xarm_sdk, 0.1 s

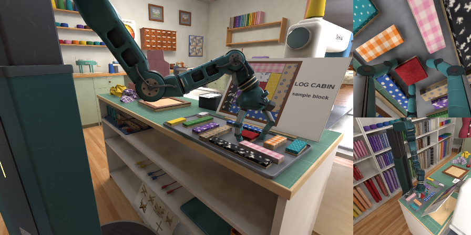R 290 -445 21, 0 1 -100, -5 100 1, 73, tips 0 -45 153, 38 22 153, -38 22 153. Base. Camera -315 -451 261, 87 39 -31, 41 -91 -1
arm.set_servo_cartesian([290.1, -444.6, 20.8, 179.7, 0.0, -177.3])
arm.set_gripper_position(419)
arm.move_thumb(0.0, -45.4, 152.7)
arm.move_index(38.4, 22.2, 152.8)
arm.move_middle(-38.4, 22.2, 152.8)
base.move(0.0, 0.0, 0.0)

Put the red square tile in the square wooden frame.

arm.set_servo_cartesian([290.2, -444.7, 18.7, 179.8, 0.1, -177.3])
arm.set_gripper_position(421)
arm.move_thumb(0.0, -45.5, 152.7)
arm.move_index(38.9, 22.0, 152.9)
arm.move_middle(-38.9, 22.0, 152.9)
base.move(-0.1, 0.0, 0.0)
